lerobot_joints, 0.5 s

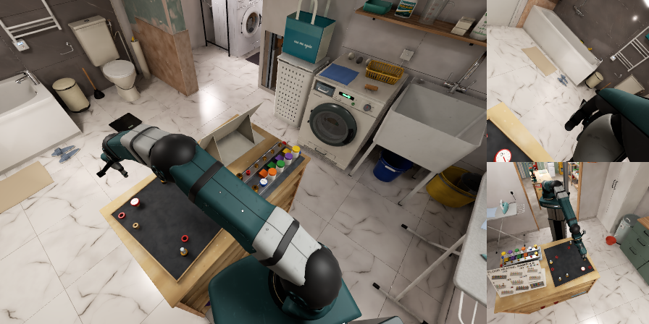R joints -37 63 60 20 0, 652 459 293, 0 0 -100, 80 60 0, 34, tips 15 13 124, 15 81 125, 7 44 74. Torso joints 936. Base. Head -18 52. Camera 12 150 1001, 59 -19 -79, -31 -95 0
{"j1.pos": -36.6, "j2.pos": 62.5, "j3.pos": 60.5, "j4.pos": 20.2, "j5.pos": -0.2, "grip.pos": 36, "thumb_x.pos": 15.0, "thumb_y.pos": 12.7, "thumb_z.pos": 124.2, "index_x.pos": 15.2, "index_y.pos": 80.7, "index_z.pos": 125.4, "middle_x.pos": 6.5, "middle_y.pos": 43.5, "middle_z.pos": 74.0, "t1.pos": 936.1, "forward.pos": 0.0, "left.pos": 0.0, "turn_left.pos": 0.0, "pan.pos": -18.2, "tilt.pos": 51.8}

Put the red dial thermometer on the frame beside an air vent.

{"j1.pos": -38.5, "j2.pos": 68.0, "j3.pos": 49.3, "j4.pos": 25.5, "j5.pos": -0.1, "grip.pos": 36, "thumb_x.pos": 15.6, "thumb_y.pos": 12.5, "thumb_z.pos": 124.2, "index_x.pos": 15.3, "index_y.pos": 80.9, "index_z.pos": 125.4, "middle_x.pos": 6.5, "middle_y.pos": 43.5, "middle_z.pos": 74.1, "t1.pos": 936.1, "forward.pos": 0.0, "left.pos": 0.0, "turn_left.pos": 0.0, "pan.pos": -18.1, "tilt.pos": 51.8}
